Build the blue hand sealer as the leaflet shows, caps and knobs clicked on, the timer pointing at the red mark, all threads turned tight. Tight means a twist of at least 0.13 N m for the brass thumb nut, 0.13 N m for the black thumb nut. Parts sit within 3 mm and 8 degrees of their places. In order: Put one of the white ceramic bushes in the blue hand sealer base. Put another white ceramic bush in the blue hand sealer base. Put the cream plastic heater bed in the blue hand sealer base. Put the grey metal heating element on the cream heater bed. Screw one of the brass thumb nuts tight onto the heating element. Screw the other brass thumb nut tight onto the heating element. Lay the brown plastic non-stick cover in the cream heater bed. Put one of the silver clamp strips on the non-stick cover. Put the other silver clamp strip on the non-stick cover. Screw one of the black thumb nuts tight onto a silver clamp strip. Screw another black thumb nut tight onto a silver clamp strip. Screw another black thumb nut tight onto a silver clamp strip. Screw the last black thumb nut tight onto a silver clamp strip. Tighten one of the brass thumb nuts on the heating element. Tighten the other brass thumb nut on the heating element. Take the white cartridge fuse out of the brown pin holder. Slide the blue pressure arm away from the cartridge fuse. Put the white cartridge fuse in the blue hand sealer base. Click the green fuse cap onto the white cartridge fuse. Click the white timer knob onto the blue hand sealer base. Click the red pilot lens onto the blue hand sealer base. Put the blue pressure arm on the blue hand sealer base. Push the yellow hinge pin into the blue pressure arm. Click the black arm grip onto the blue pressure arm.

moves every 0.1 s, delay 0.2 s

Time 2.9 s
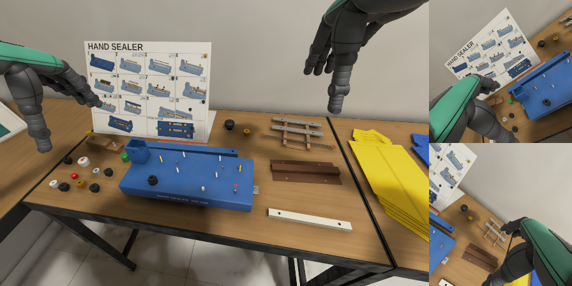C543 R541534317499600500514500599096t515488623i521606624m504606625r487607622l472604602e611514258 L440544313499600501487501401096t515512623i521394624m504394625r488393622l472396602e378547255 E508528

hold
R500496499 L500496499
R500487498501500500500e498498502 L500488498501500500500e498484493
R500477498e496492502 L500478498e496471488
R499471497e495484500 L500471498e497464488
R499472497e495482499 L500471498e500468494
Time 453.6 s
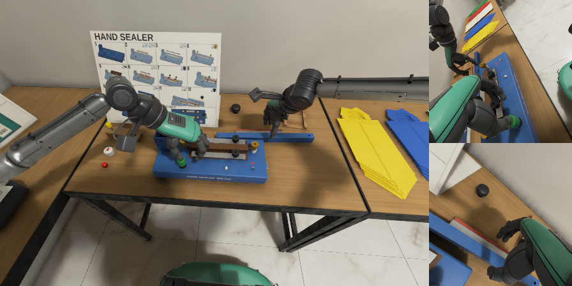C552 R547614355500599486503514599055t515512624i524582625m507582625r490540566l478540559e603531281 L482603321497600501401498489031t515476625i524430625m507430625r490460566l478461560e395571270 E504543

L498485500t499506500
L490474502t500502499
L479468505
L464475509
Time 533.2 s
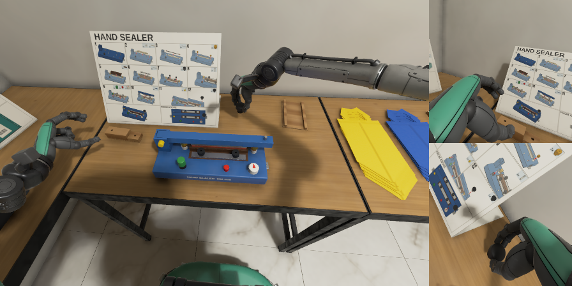C552 R525606372502600500453501588028t515524624i524567625m507567625r490543556l478542551e592533288 L408597339545553572558545432060t515491624i523416625m506416625r490460566l479461559e378554213 E504543

R512472453499496499500i498490497
R513472453499495499500
R513472453499495499500e529487470
R512473454499496499500e525487470
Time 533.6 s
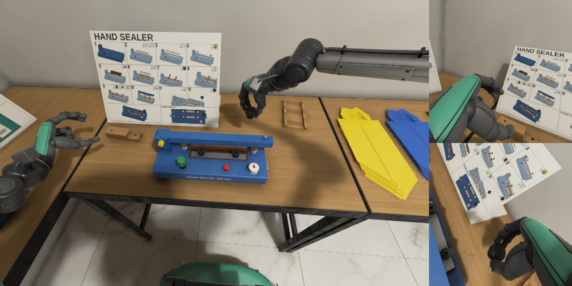C552 R530594353503600500448502585027t515525624i524567625m506567625r490543556l478542551e607527277 L408597339545553572558545432060t515491624i523416625m506416625r490460566l479461559e378553213 E504543

R510484461499496499500
R508498470
R505509482498498500500
R502512493t501515496i499493498m500492497
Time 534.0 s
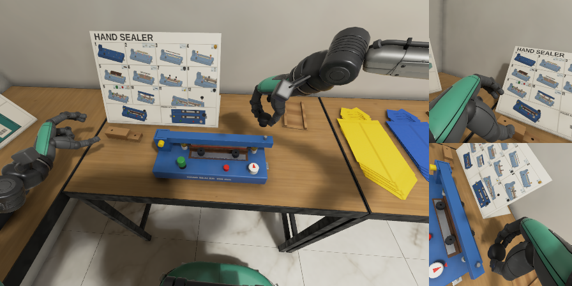C552 R535586336504600500443502582027t515525624i523567625m506567625r490543556l478542551e616525267 L408597340545553572558545432060t515491624i523416625m506416625r490460566l479461559e378554213 E504543

R500509499t501514497i499493499
Rm500493498
hold
hold
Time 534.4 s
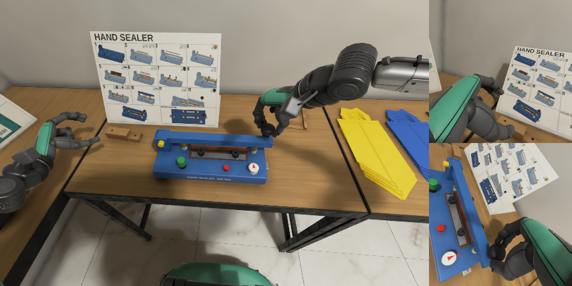C552 R536590333504600499442503582028t515524624i523567625m506567625r490543556l478542551e617526266 L408597339544553572558545432060t515491624i523416625m506416625r490460566l479461559e378553213 E504543

R500500498502500500500
R500500497503500500500
R500501497
R501503499
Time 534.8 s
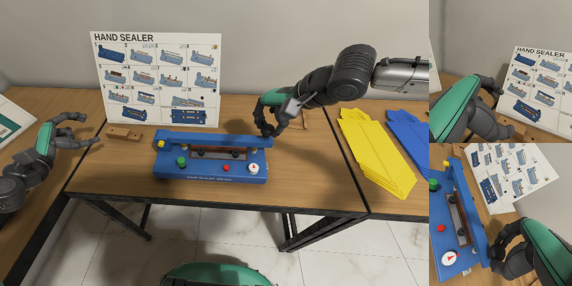C552 R536590333504600501442502582028t515524624i523567625m506567625r490543556l478542551e617526265 L408597339544553572558545432060t515491624i523416625m506416625r490460566l479461559e378554213 E504543

R500505499
R500505500
R500503500
hold
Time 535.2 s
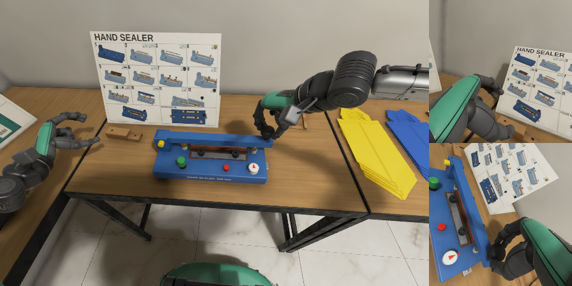C552 R536592332504600501442501582028t515524624i523567625m506567625r490543556l478542551e617527265 L408597339544553572558545432060t515491624i523416625m506416625r490460566l479461559e378554213 E504543

hold
R500502500t500517496i499491498m500491497
R500504500t501524493i499488496m500488495
R500506500
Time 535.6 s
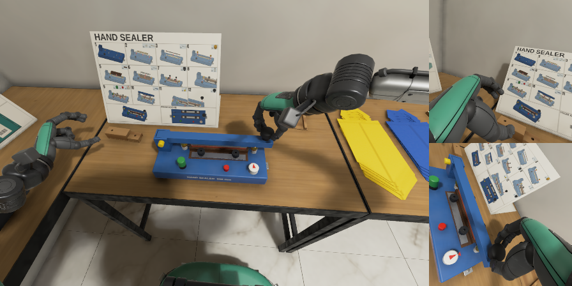C552 R536592332504600501442501582028t515524624i523567625m506567625r490543556l478542551e617527265 L408597339544553572558545432060t515491624i523416625m506416625r490460566l479461559e378553213 E504543

R500506500t502525492i499487496m500486495
R500507499t503528491i498487496m500486495
R500508499500500500500t504533488i498485495m500484494
R500510499t504536486i497483495m499482493
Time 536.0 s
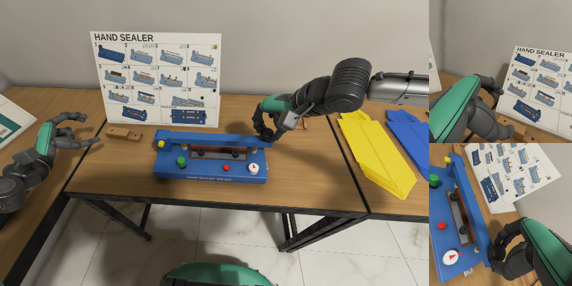C552 R536594333504600502442501582027t514524624i524566625m506566625r490543556l478542551e617528265 L408597340544553572558545432060t515491624i523416625m506416625r490460566l479461559e378554214 E504543

R500512499t505538484i497482494
Rt505537485i497483495
R501512500t506536486i498484495m500483493
Rt506534487
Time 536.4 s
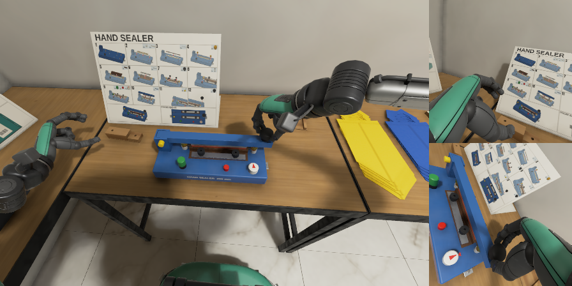C552 R536594333504600503442500582026t513525624i523566625m505566625r490543556l478542551e617529266 L408597340544553572558545432060t515491624i523416625m506416625r490460566l479461559e378554214 E504543

Rt505532489i498485496m500485494
Rt505530490i498487496m500486495
Rt504529491
Rt504527492i499488497m501487496
R501510499
R501509499
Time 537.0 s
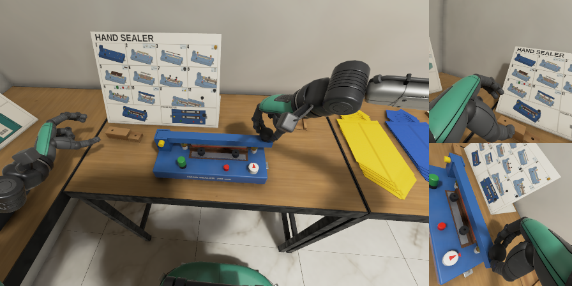C552 R536594333504600503442500582027t513524624i524565625m506566625r490543556l478542551e617528266 L408597340544553572558545432060t515491624i523416625m506416625r490460566l479461559e378554214 E504543

R501506499
R501503499t504527492i498489497
R501501499e501496499
R501499499t503526493m499487496
